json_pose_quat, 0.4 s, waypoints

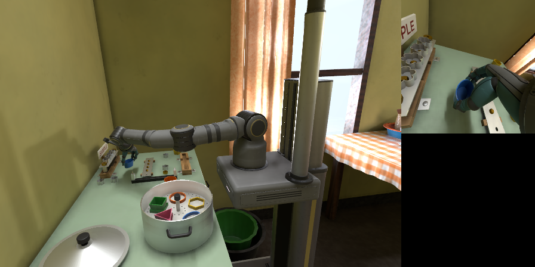R 590 -272 64, 29 -18 -94, -53 -85 0, 52, tips 13 7 105, 18 72 105, 4 72 105. Base. Camera 356 777 493, -13 -95 -29, -99 14 -4
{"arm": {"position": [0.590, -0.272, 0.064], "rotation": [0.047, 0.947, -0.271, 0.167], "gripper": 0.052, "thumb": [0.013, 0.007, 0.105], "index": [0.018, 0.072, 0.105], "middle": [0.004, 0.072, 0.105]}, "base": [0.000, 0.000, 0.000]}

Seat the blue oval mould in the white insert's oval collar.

{"arm": {"position": [0.589, -0.272, 0.193], "gripper": 0.037, "thumb": [0.013, 0.014, 0.105], "index": [0.017, 0.068, 0.105], "middle": [0.004, 0.069, 0.105]}}
